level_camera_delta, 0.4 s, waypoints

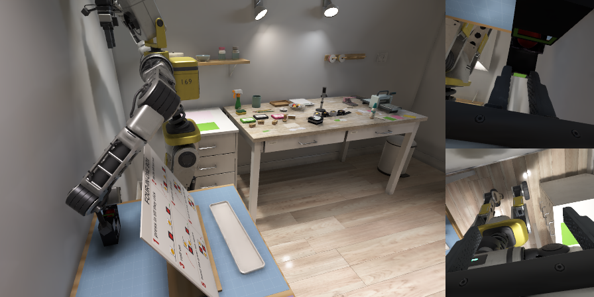R -510 62 1203, 0 100 0, -28 0 96, 110. L -371 478 617, -21 59 78, -96 0 -26, 23. Base. Camera 1372, 0 44 90, 100 1 0

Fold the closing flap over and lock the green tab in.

R500500500 L503498489500500500496 B500500500
